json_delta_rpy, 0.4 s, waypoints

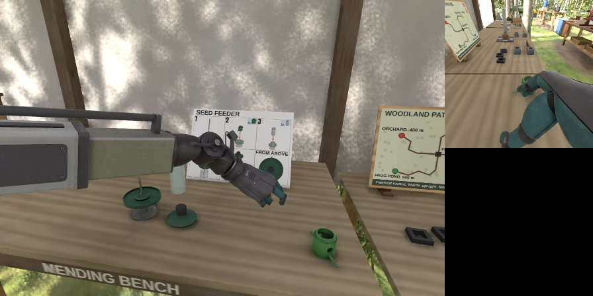R 312 -719 129, 43 -38 -82, -68 -73 -2, 79, tips 15 0 122, 24 95 122, 6 95 123, -9 32 78, -18 32 70. Base. Camera -261 -473 507, 91 -20 -36, -21 -98 -1

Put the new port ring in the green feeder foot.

{"arm": {"position": {"x": -127.9, "y": -87.4, "z": -32.4}, "rotation": {"roll": -0.5, "pitch": 0.5, "yaw": -19.8}, "thumb": {"thumb_x": 0.0, "thumb_y": 0.3, "thumb_z": -0.1}, "index": {"index_x": 0.0, "index_y": -0.2, "index_z": 0.1}, "middle": {"middle_x": 0.0, "middle_y": -0.4, "middle_z": 0.0}, "ring": {"ring_x": -0.1, "ring_y": -0.2, "ring_z": -0.8}, "little": {"little_x": 0.3, "little_y": 0.3, "little_z": 0.8}}}
